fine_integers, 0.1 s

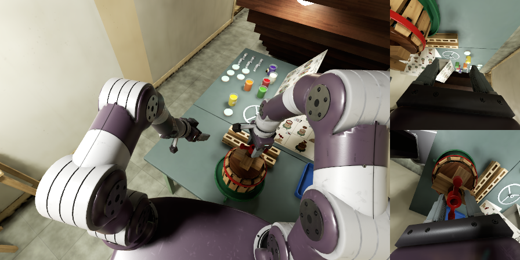R 396 -140 337, 0 0 -100, 95 32 0, 44. L 466 79 294, 52 -42 -74, 62 79 -1, 74. Base. Camera 12 14 969, 56 11 -82, 19 -98 0
39648,-13963,33720,-18275,-25535,26,4429,46616,7924,29424,7852,22985,-3220,7437,0,0,0

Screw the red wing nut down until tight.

39635,-13949,33780,-18221,-25569,27,4429,46649,7939,29416,7857,22985,-3212,7437,-2,-3,-3
